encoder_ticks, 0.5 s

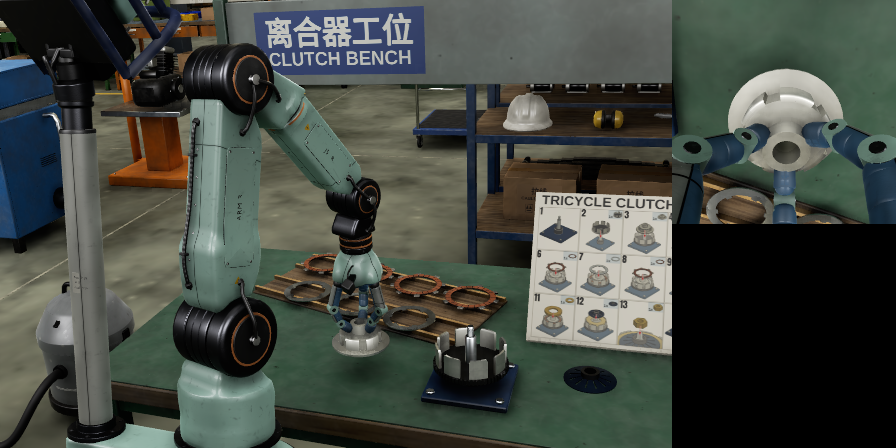R joints 20 -3 134 6 39 -94, 274 -104 97, 0 0 -100, 36 93 0, 29, tips 0 -21 146, 21 12 146, -19 12 146. Torso joints 205. Base. Camera -947 -559 772, 87 35 -34, 35 -93 -7
2277,2018,3577,2116,2490,984,29,0,-21,146,21,12,146,-19,12,146,205,0,0,2048

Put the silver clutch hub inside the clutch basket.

2413,1974,3464,2128,2662,819,14,0,-3,138,0,0,135,1,0,135,205,0,0,2048
